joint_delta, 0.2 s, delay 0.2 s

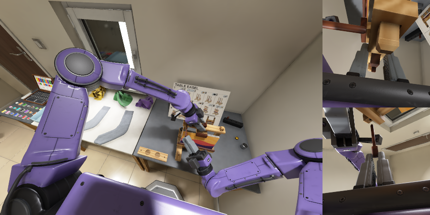R joints 91 36 27 132 -117 111 -150, 353 -48 309, 64 67 39, 0 50 -86, 10. L joints 123 11 51 101 -18 -26 -42, 449 -118 307, 1 -65 -76, 100 1 1, 31. Torso joints 816. Base. Camera 122 19 788, 63 15 -76, 23 -97 0

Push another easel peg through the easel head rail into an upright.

R498499507487507502498490 L490488494491499498501469 T499 B500500500
